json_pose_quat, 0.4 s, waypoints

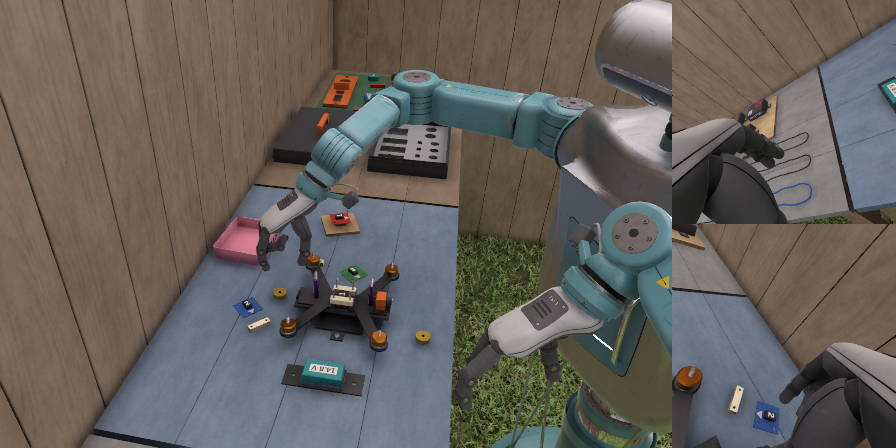R 617 -251 114, 2 10 -100, 100 1 2, 32, tips 15 14 124, 15 79 126, 6 43 74. L 425 187 227, 0 0 -100, -100 0 0, 96, tips 15 12 123, 21 -106 124, 4 -106 125. Base. Camera 737 564 744, -22 -80 -55, -97 25 1
{"right": {"position": [0.617, -0.251, 0.114], "rotation": [0.028, -0.701, -0.712, -0.041], "gripper": 0.032, "thumb": [0.015, 0.014, 0.124], "index": [0.015, 0.079, 0.126], "middle": [0.006, 0.043, 0.074]}, "left": {"position": [0.425, 0.187, 0.227], "rotation": [0.000, 0.707, -0.707, 0.000], "gripper": 0.096, "thumb": [0.015, 0.012, 0.123], "index": [0.021, -0.106, 0.124], "middle": [0.004, -0.106, 0.125]}, "base": [0.000, 0.000, 0.000]}

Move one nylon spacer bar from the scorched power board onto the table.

{"right": {"position": [0.537, -0.226, 0.136], "rotation": [0.046, -0.811, -0.577, -0.078]}}
